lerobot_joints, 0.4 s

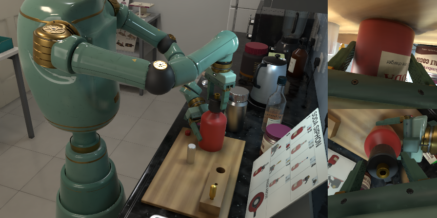R joints 82 11 -75 71 -146 122 159, 523 -45 206, 0 0 -100, -60 80 0, 68. L joints 60 24 -94 84 -158 13 -144, 521 -42 59, 47 -74 -48, 84 54 0, 92. Torso joints 447. Base. Camera 465 -1059 740, -11 86 -50, 99 15 4
{"right_j1.pos": 82.4, "right_j2.pos": 10.9, "right_j3.pos": -75.2, "right_j4.pos": 71.4, "right_j5.pos": -146.1, "right_j6.pos": 121.7, "right_j7.pos": 159.2, "right_grip.pos": 62, "left_j1.pos": 60.4, "left_j2.pos": 24.3, "left_j3.pos": -93.8, "left_j4.pos": 83.5, "left_j5.pos": -158.5, "left_j6.pos": 13.3, "left_j7.pos": -144.1, "left_grip.pos": 84, "t1.pos": 447.1, "forward.pos": 0.0, "left.pos": 0.0, "turn_left.pos": 0.0}

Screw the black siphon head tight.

{"right_j1.pos": 84.3, "right_j2.pos": 11.1, "right_j3.pos": -76.2, "right_j4.pos": 71.5, "right_j5.pos": -144.0, "right_j6.pos": 121.9, "right_j7.pos": 153.0, "right_grip.pos": 62, "left_j1.pos": 60.3, "left_j2.pos": 24.5, "left_j3.pos": -93.7, "left_j4.pos": 83.8, "left_j5.pos": -158.6, "left_j6.pos": 13.4, "left_j7.pos": -144.1, "left_grip.pos": 74, "t1.pos": 447.3, "forward.pos": 0.1, "left.pos": 0.1, "turn_left.pos": 0.0}
